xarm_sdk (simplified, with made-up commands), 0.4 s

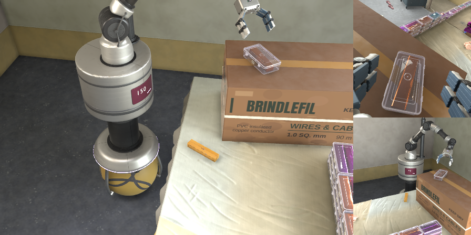R 547 312 438, 71 -40 -57, -49 -87 0, 110. Camera 1071 -1025 1247, -42 60 -68, 82 57 -1
arm.set_servo_cartesian([546.9, 312.0, 437.7, 179.8, -55.2, -29.2])
arm.set_gripper_position(780)

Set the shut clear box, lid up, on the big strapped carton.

finish()
